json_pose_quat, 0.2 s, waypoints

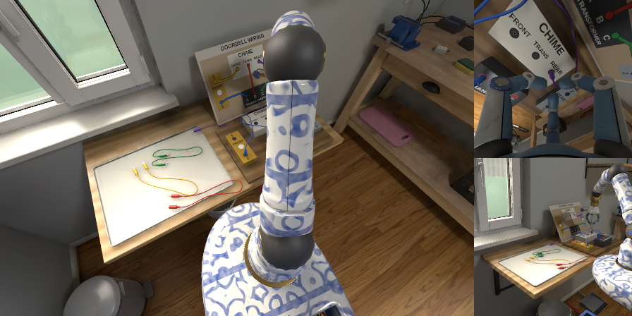R 547 -248 978, 10 -6 -99, 49 -86 10, 21, tips 0 -19 133, 16 9 133, -16 10 132. Base. Camera 6 126 1539, 51 -19 -84, -35 -94 0
{"arm": {"position": [0.547, -0.248, 0.978], "rotation": [0.042, 0.964, 0.258, 0.041], "gripper": 0.021, "thumb": [0.000, -0.019, 0.133], "index": [0.016, 0.009, 0.133], "middle": [-0.016, 0.010, 0.132]}, "base": [0.000, 0.000, 0.000]}

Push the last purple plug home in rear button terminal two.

{"arm": {"position": [0.555, -0.207, 0.995], "rotation": [0.083, 0.959, 0.236, 0.134], "gripper": 0.022, "thumb": [0.000, -0.019, 0.132], "index": [0.017, 0.010, 0.133]}}
